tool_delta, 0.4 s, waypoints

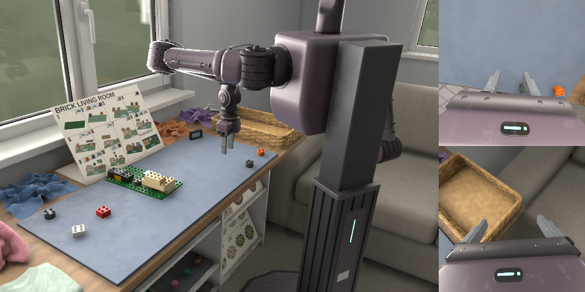R 418 526 1587, -13 74 66, 98 -1 20, 110. L 47 592 1307, -1 100 0, 45 1 89, 48. Base. Camera 683, 1 41 91, 100 -3 0

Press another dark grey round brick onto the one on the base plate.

R501500500500500500500 L421547535499500499500 B500500500
